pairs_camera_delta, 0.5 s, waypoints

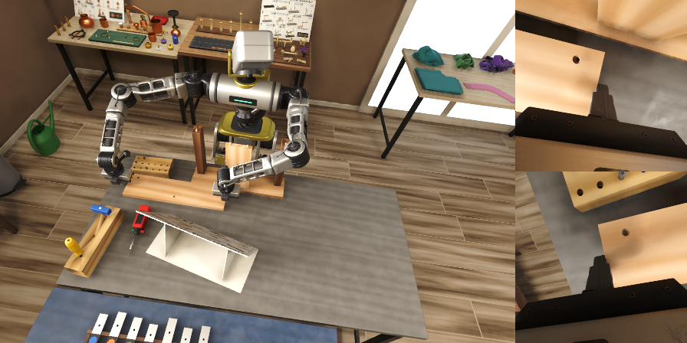R -597 54 1308, -7 47 88, 99 15 -1, 0. L -134 124 1300, -4 49 87, 99 13 -3, 0. Base. Camera 1921, 8 -62 -78

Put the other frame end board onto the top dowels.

R: position x=+8 y=-6 z=-10 rotation rx=-0.2 ry=+0.7 rz=-0.8 | L: position x=-5 y=-10 z=-10 rotation rx=+0.4 ry=-0.8 rz=+0.7 | base forward=+0 left=+0 turn_left=+0.0
